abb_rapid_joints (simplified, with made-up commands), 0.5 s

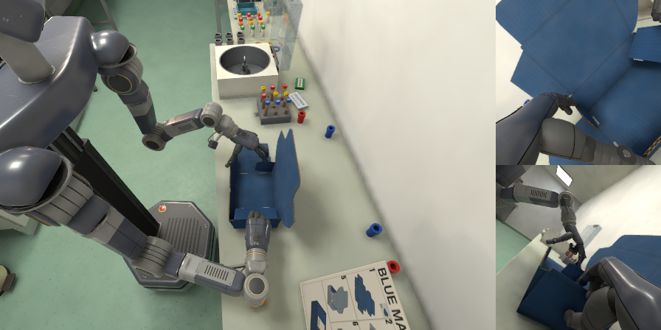R joints 21 31 -7 57 82 -103 -95, 491 -116 60, 2 67 -74, 3 74 67, 21, tips 15 20 124, 15 70 125, 6 42 75, -10 40 66, -22 39 59. L joints 8 5 -15 114 5 -73 -4, 477 137 72, 15 -3 -99, -97 20 -15, 96, tips 81 28 94, 21 -111 122, 4 -100 123, -10 -41 66, -21 -39 60. Torso joints 579. Base. Camera 487 -425 838, -2 57 -82, 100 3 0
T_ROB_R: MoveAbsJ [21.2,31.0,-7.4,56.7,82.0,-102.6,-94.9], v10, fine, tool0;
T_ROB_R: g_MoveTo 21.0;
T_ROB_R: Set_thumb [14.8,20.0,124.5];
T_ROB_R: Set_index [15.3,70.0,125.3];
T_ROB_R: Set_middle [5.6,41.9,74.7];
T_ROB_R: Set_ring [-9.7,39.9,65.8];
T_ROB_R: Set_little [-21.5,38.6,59.4];
T_ROB_L: MoveAbsJ [7.9,4.8,-14.9,113.9,4.5,-72.7,-3.6], v10, fine, tool0;
T_ROB_L: g_MoveTo 96.0;
T_ROB_L: Set_thumb [80.7,27.6,94.0];
T_ROB_L: Set_index [21.5,-111.2,121.9];
T_ROB_L: Set_middle [4.2,-100.2,122.9];
T_ROB_L: Set_ring [-10.0,-40.7,66.3];
T_ROB_L: Set_little [-20.8,-38.9,59.7];
Set_torso [579.1];
Set_base [0.0,0.0,0.0];

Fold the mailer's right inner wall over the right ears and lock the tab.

T_ROB_R: MoveAbsJ [21.2,31.0,-7.4,56.5,81.9,-102.5,-95.0], v10, fine, tool0;
T_ROB_R: g_MoveTo 21.3;
T_ROB_R: Set_thumb [15.0,20.2,124.4];
T_ROB_R: Set_index [15.3,69.5,124.0];
T_ROB_R: Set_middle [5.6,43.9,75.7];
T_ROB_R: Set_ring [-9.7,39.8,65.8];
T_ROB_R: Set_little [-21.3,38.6,59.5];
T_ROB_L: MoveAbsJ [8.5,-2.8,-14.3,115.2,4.7,-61.4,-6.2], v80, fine, tool0;
T_ROB_L: g_MoveTo 95.6;
T_ROB_L: Set_index [22.0,-103.5,125.3];
T_ROB_L: Set_middle [4.1,-106.0,124.9];
T_ROB_L: Set_ring [-10.1,-40.8,65.8];
T_ROB_L: Set_little [-20.9,-39.0,60.0];
